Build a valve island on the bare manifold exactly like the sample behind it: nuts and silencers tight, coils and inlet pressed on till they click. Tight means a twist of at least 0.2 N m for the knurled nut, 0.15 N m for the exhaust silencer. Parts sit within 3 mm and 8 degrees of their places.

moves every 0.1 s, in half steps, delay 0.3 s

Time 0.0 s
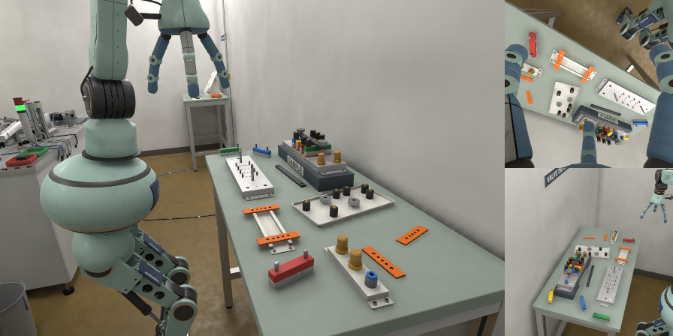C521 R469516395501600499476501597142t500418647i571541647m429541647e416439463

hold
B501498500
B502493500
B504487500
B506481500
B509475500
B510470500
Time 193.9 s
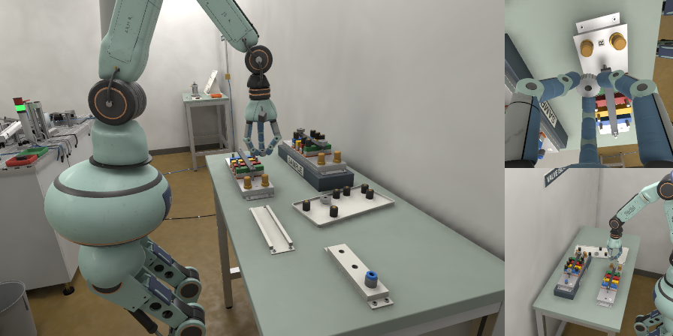C521 R499571464502600499407502537023t500480646i516509646m483509646e442442461

R498510501502496501500
hold
hold
hold
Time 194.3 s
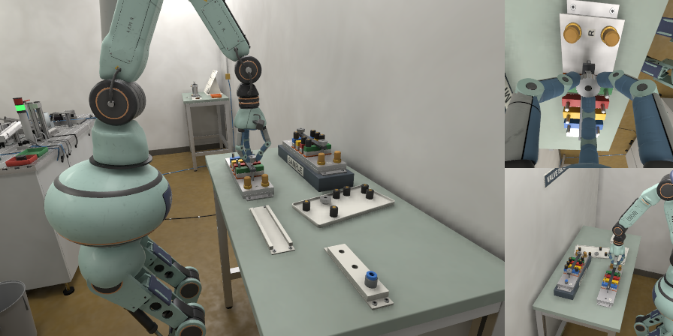C521 R495576466501600500402501520023t500480646i516509646m483509646e443443462

hold
R501502498498500499500i486490492m515493493
R501506498496500499500
R500508500
R500510500
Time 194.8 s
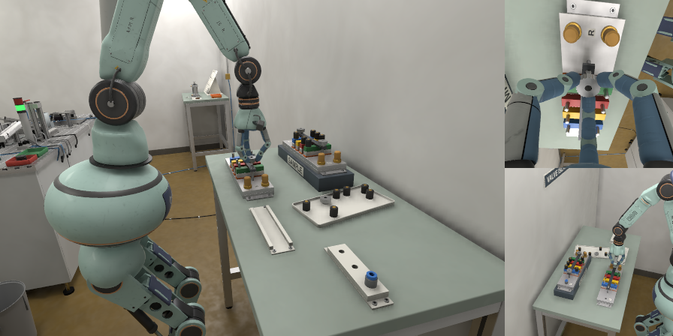C521 R495576466501600500402501520023t500480646i516509646m483510646e444443462

R500510500
R500510500
R500510500
R500508500
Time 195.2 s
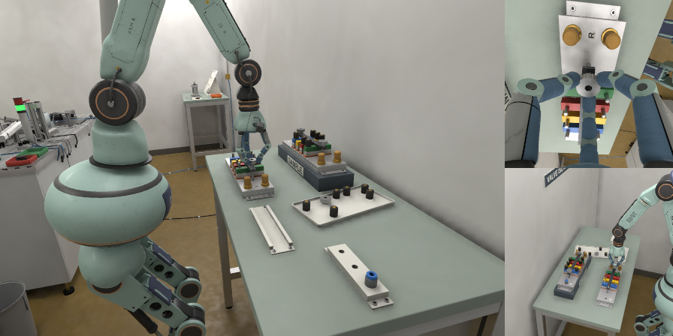C521 R496578466501600499402501520023t500480646i517509646m483510646e445444462

R500504500
R500500500
hold
hold
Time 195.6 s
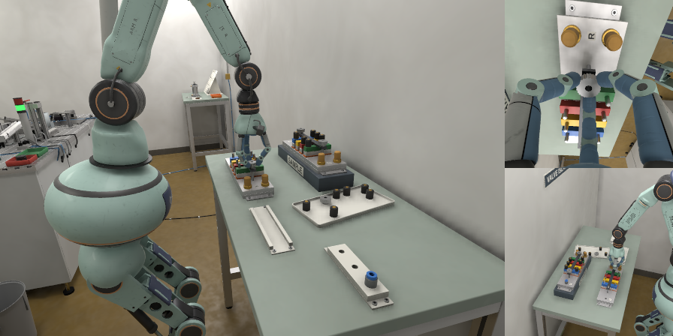C521 R496580466501600499402502520023t500480646i517509646m483510646e447444463

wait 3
R500500500500518500500i485491492m514491493
R500500500500538500500
R500500500500570500500
R500500500500598500500
R499500502500610500500
R501500502499616502500
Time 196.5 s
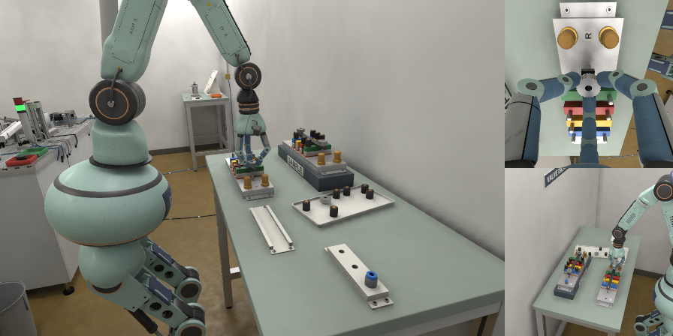C521 R496580466501600499408501540023t500480646i517509646m483510646e447444463

R502500501499614502500
R502500501500612500500
R501500502501612498500
R502500501500614500500
